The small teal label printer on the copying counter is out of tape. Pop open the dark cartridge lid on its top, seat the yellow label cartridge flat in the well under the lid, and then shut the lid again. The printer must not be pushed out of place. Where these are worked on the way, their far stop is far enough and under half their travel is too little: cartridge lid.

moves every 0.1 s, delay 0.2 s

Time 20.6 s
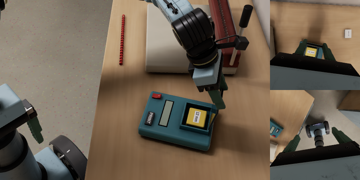C549 R442614312499600500426500433110e375570283 L552649375545588487471500404053e502610451

L500500500500500500497
hold
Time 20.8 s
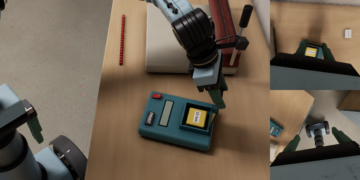C549 R442614312499600500426500433110e375570283 L552649375545588487471500404050e502610451

L499500500
L497500501
L493500502
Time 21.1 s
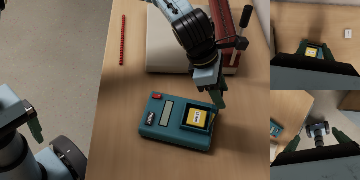C549 R442614312499600500426500433110e375570283 L552649375545588487471500404050e502610451

L488500504
L484501505
